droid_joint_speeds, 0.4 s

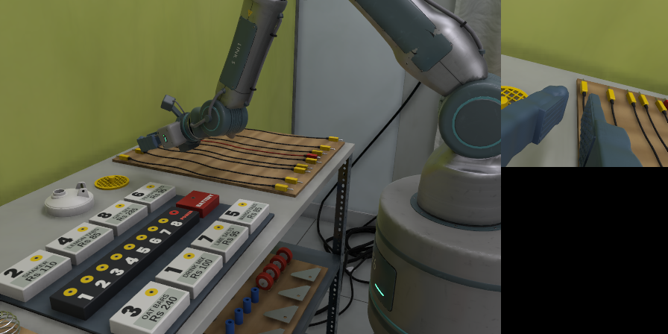R joints 19 40 119 -158 48 -13, 652 -289 945, 74 -55 -38, -57 -82 7, 18. Torso joints 164. Base. Camera 395 750 1283, 2 -93 -36, -100 -2 0

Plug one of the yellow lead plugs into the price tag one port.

[0.11, 0.36, -0.56, -0.02, -0.13, -0.04, 0.80, 0.000, 0.000, 0.000, 0.000]
